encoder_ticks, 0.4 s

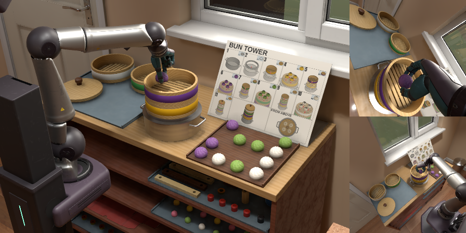R joints 43 -2 18 100 33 61 -71, 462 -84 226, 5 -8 -100, 84 54 0, 37, tips 15 20 124, 24 72 125, 6 72 125, -10 41 59, -21 40 54. Torso joints 500. Base. Camera -808 -1115 1045, 68 52 -52, 59 -81 -5
2541,2027,2250,3187,2429,2738,1235,37,15,20,124,24,72,125,6,72,125,-10,41,59,-21,40,54,500,0,0,2048

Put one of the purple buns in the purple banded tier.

2524,2022,2261,3197,2439,2745,1216,22,16,25,123,24,69,125,6,70,124,-10,41,59,-21,40,54,500,0,0,2048
